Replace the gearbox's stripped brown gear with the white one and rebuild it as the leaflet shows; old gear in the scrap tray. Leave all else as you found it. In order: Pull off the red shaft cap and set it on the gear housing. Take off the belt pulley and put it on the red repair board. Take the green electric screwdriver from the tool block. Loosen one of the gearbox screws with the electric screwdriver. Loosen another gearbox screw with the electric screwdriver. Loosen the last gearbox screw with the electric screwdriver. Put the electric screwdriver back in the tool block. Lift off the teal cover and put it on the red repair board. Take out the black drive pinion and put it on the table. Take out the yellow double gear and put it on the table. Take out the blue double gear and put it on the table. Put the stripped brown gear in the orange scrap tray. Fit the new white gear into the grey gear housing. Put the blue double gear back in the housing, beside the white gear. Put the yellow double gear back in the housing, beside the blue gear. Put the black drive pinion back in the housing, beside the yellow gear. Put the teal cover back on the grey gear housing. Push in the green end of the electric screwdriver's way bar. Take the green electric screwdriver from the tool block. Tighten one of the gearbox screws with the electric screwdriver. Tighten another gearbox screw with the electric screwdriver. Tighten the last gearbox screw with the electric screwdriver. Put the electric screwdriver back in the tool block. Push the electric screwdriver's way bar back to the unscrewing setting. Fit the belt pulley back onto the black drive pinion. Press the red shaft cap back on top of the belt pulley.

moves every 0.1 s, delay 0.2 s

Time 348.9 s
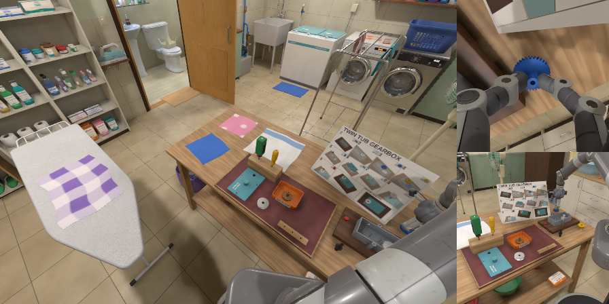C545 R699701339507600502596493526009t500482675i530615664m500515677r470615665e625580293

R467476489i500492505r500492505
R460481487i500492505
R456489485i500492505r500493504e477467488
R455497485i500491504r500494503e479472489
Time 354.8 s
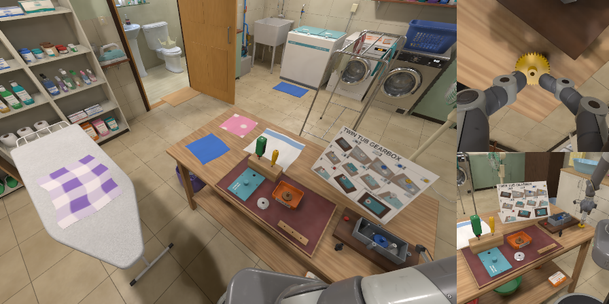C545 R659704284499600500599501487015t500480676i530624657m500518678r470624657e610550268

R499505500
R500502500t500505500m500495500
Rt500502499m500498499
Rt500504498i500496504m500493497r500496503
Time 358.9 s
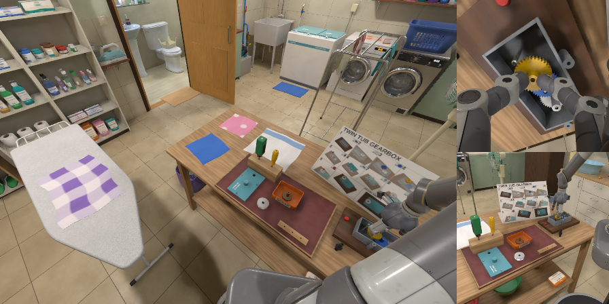C545 R655697332496600499597504526009t500483676i530600675m500515677r470599675e608555288

Rt500502499m500497499
Rt500499500m500501500
R500499500t500498500m500502500
R500499500t500497500m500503500
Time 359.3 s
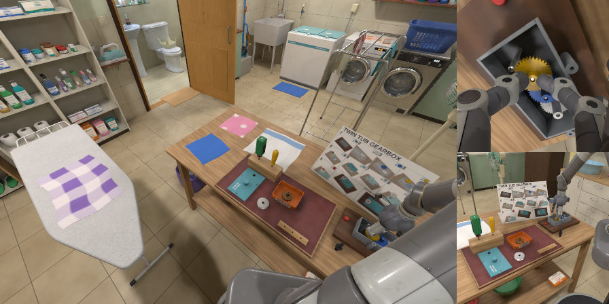C545 R656700332496600499597504526010t500482676i530600675m500515677r470599675e610557289

Rt500498500
Rm500501500
R500498500t500499500i500511493m500501500r500512493
R499490500t500499500i500514491r500514491
R498482499500499500500t500495500i500515490m500505500r500514491
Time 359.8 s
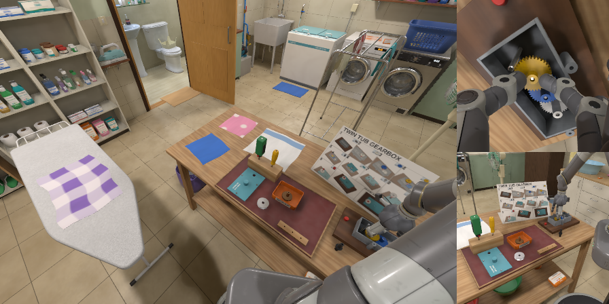C545 R656700332496600500597504526015t500480676i530600675m500518678r470599675e610557289

R492477497500494499500i500514489r500511492
R485476496500489499500i500512491r500512490
R480479495500485499500i500509493r500510492
R477483494500483499500i500505496r500507494
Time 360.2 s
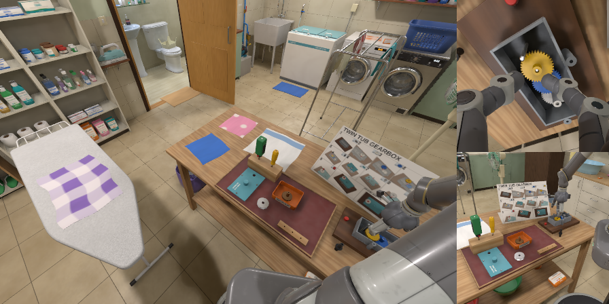C545 R654693332497600500596503529022t500476676i530615665m500521678r470614666e606552287

R476486493500482499500
R476488493500482499500
R477492493501483499500i500502498r500502498
R477497493501483499500
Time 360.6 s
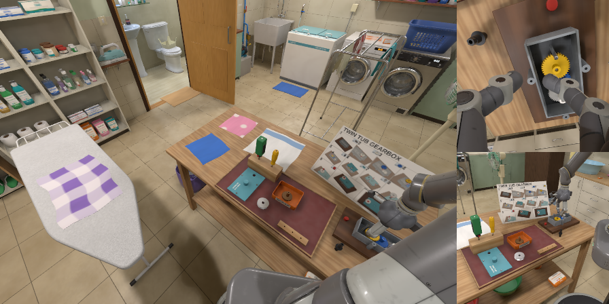C545 R643684328500600500583501555025t500475676i530622659m500523678r470623659e597543282

R477503493501483499500
R476508493501483499500i500504497
R477513493501483499500e500498494
R477517494501482499500i500502498
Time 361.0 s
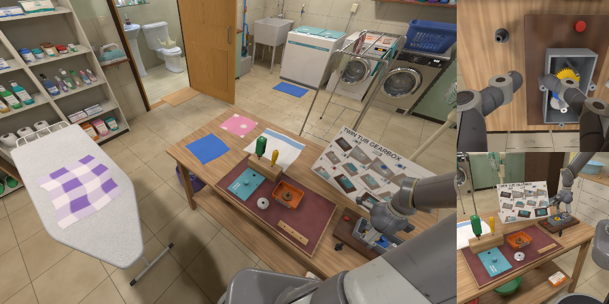C545 R633684325502600502566498575025t500475676i530622659m500523678r470622659e591538277

R477520493501483499500
R477521494501483500500
R480518494501485500500
R485513495502489500500
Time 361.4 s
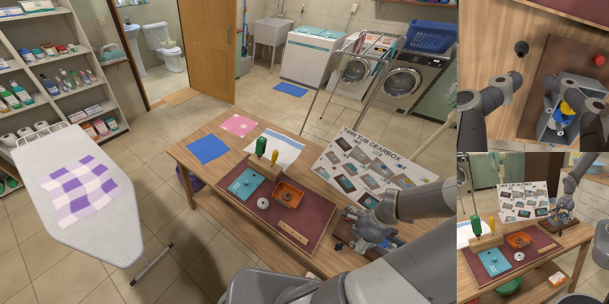C545 R623692322503600504543495590025t500475676i530625657m500523678r470622659e592538277

R492507497501494500500
hold
hold
hold
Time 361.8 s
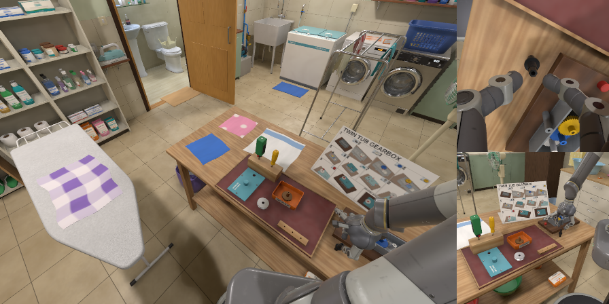C545 R617697321502600506530494595025t500475676i530625657m500523678r470622659e594540278

R500507501
R501514502
R501517502
R500517500
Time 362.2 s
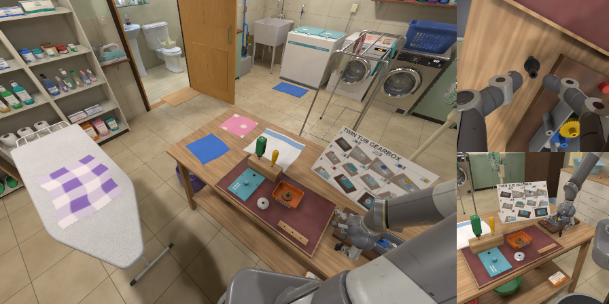C545 R618699321502600506530494595025t500475676i530625657m500523678r470622659e594541279

R500513499
R500508500t500504500m500497500r500502498
R500504501t500505500m500491500
Rt500505500m500496500
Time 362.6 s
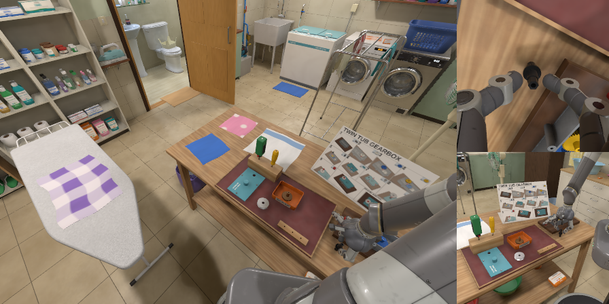C545 R618706321502600505530494595025t500475676i530625657m500523678r470622659e598545284

Rt500505500m500496500r500503497
R500500499t500505500m500496500
Rt500502499i500499501m500497499r500503497
Rt500504498i500496504m500493497r500501499
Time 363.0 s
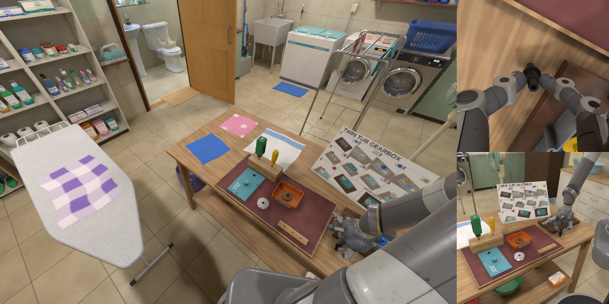C545 R618706321502600506530494595015t500479676i530625657m500518678r470621660e599545285

R500498500t500506497i500493506m500489496r500497503
R500490500i500493506r500493505
R502481501500501500500t500507498i500492506r500492506
R509474505500504500500i500492506r500492506
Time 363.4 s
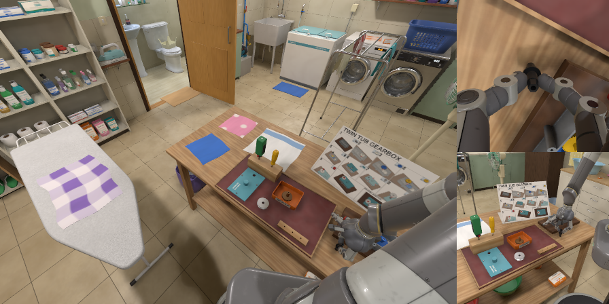C545 R618705321502600506530494595010t500481675i530620661m500515677r470619662e598545285

R517470509500507500500i500492506r500492505
R526468514500509500500i500492505r500493505
R532468517500511500500i500492505m500490496
R535468519500513500500i500494504r500495503
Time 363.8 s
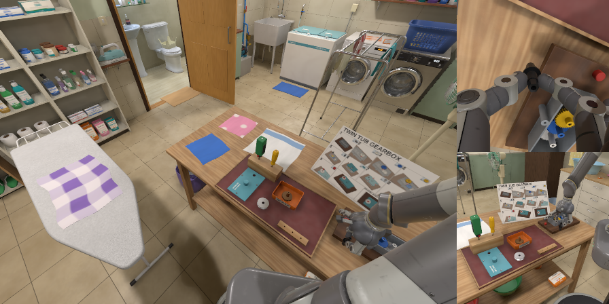C545 R623694324503600505537494593010t500482675i530611668m500515677r470608670e594540278

R536468519500513500500i500493504r500500499
R534474518500513500500
R532482517500512500500i500497501r500499500e510507504
R526495515500509500500i500498501r500494503
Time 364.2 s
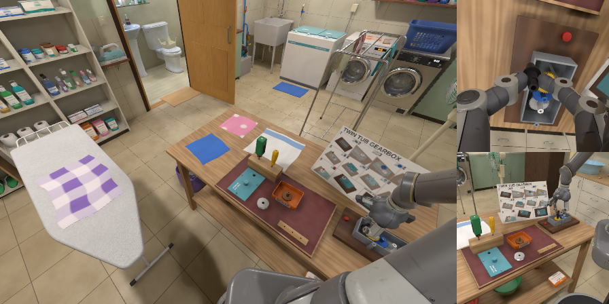C545 R638679332504600505554494584010t500482676i530603673m500515677r470604672e592539276

R519505510500506500500i500497501r500492504
R509506505
R502502501500501499500i500497501r500495502
Ri500496501r500496502
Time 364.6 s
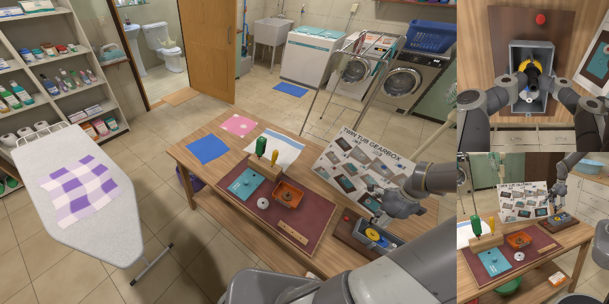C545 R648678338504600504564495576010t500482676i530599675m500515677r470599674e597543279

hold
R500501500
R500503501
R500505501
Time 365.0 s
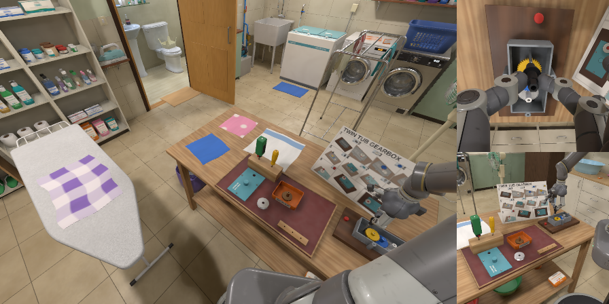C545 R648678338504600504565494576010t500482676i530594676m500515677r470595676e597543280

R500506501
R500506500
R500505500
R500504500
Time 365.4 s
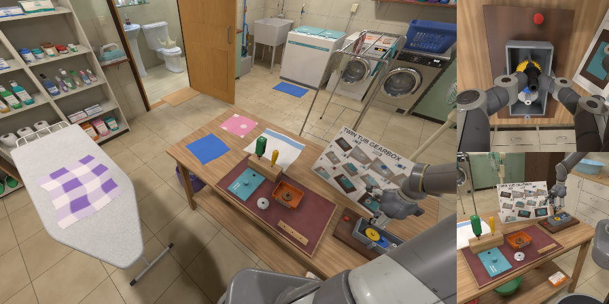C545 R648681338504600504565494576010t500482676i530594676m500515677r470595676e598544280

R500503500
hold
hold
hold
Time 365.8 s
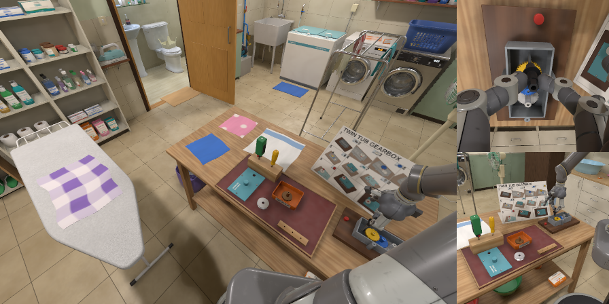C545 R649682338504600504565494576010t500482676i530594676m500515677r470595676e599545281

R500506500
R500514500
R500520500
R500521500
R500520500
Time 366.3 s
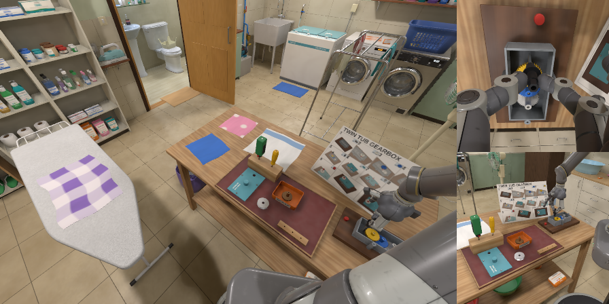C545 R649685338504600504565494576010t500482676i530594676m500515677r470595676e601546282

R500518500
R500517500
R500514500
R500509500
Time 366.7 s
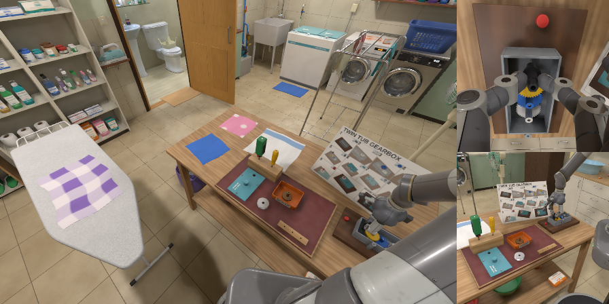C545 R649694338504600504565494576010t500482676i530594676m500515677r470595676e605550285

R500505500t500505498m500493497
R500503500t500502499m500497499
Rt500499500m500501500
Rt500498500m500502500
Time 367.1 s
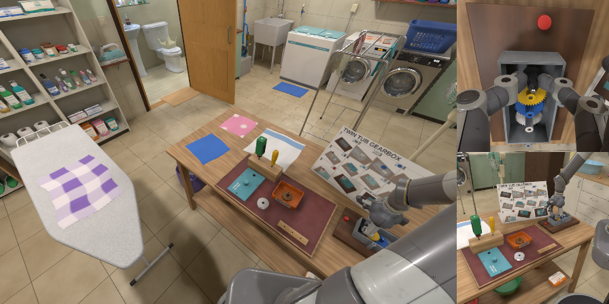C545 R648699338504600504565494576010t500482676i530594676m500515677r470595676e606553287

Rt500497500m500503500
Rt500496500m500504500
Rt500494500i500514493m500506500r500515492
Rt500496500i500517491r500517491
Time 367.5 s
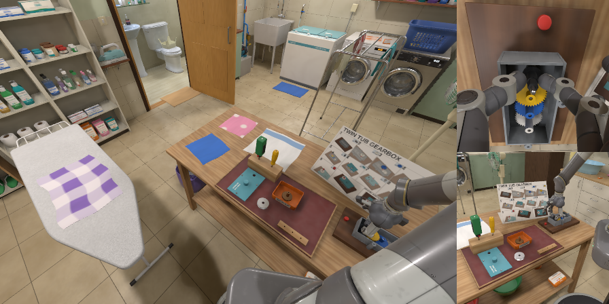C545 R649699338505600504565494576015t500479676i530594676m500518677r470595676e607553287

Ri500521488r500521487
R500497500i500515490m500502501r500516489
R500487500i500512491r500513490
R500477500i500509493r500508493
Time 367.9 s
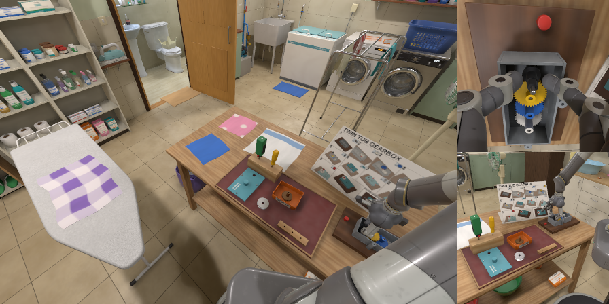C545 R649699338505600504565494576025t500475676i530612666m500523677r470613666e607553287

R499469500i500507495r500504496
R498466501500501500500r500502498
R495466502500502501500
R488470506500504501500t500493500m500506500r500503497
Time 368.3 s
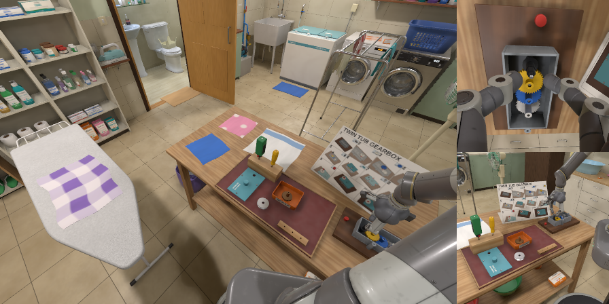C545 R648688338505600504565493576026t500475676i530625657m500524678r470621661e602548284

R475478514500507500500t500492500i500501499m500508500r500505496e480487499
R463486520500510500500e478489506
R456493523499512501500i500502498
R454497525500513501500r500503497
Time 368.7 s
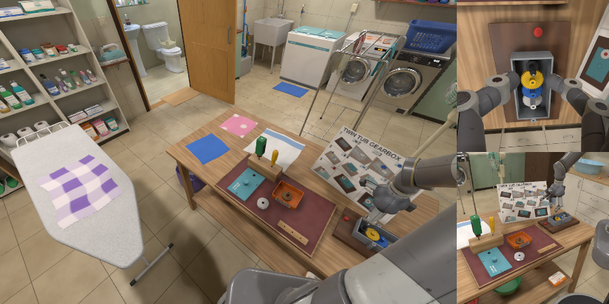C545 R640676343505600504571493570037t500469676i530623658m500529678r470621660e594541281

R453499525500514501500
R452499525500514501500
R452499525500514500500r500503497
R452499525500513500500
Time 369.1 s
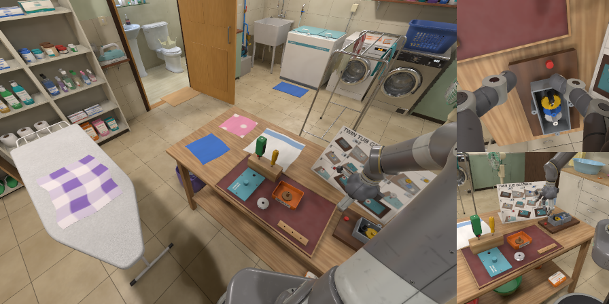C545 R620675353505600503584494554042t500467676i530623659m500532678r470622659e583538287

R452499525500513501500
R453500526500514501500e486502514
R453503526500514501500e487504516
R453507525500513501500e486505520
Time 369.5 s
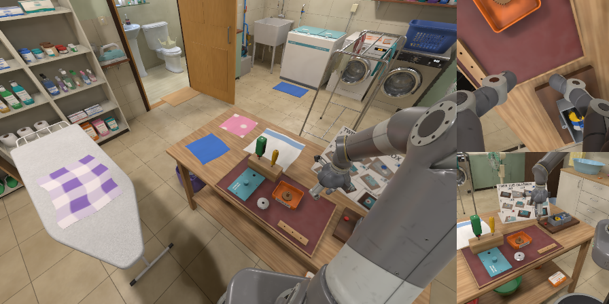C545 R599674364505600502594494535042t500467676i530623659m500532678r470622659e574536294

R453510525500513501500e486507523
R454514524501513500500e485509524
R455518523501513500500
R456519524501513501500
